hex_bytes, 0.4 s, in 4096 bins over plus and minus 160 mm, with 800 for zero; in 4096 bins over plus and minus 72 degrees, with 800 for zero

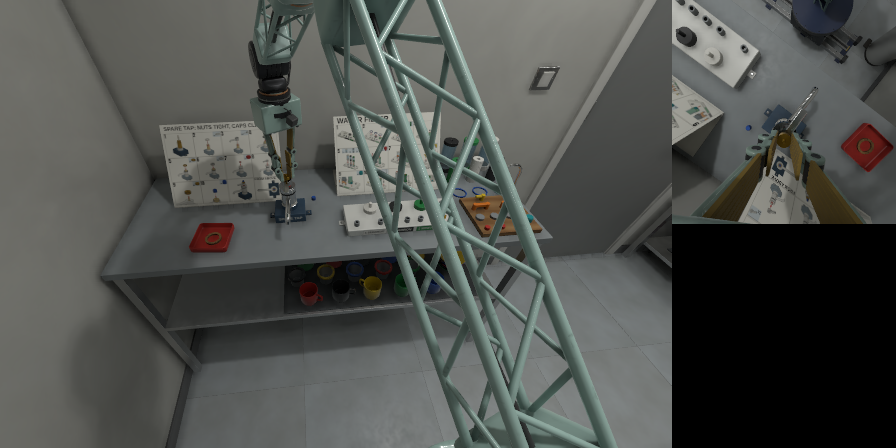R -169 547 822, 0 100 0, -82 0 -57, 25. Camera 737, 0 69 72, 100 0 0

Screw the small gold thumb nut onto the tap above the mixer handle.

8017FE8047FA806806C5D
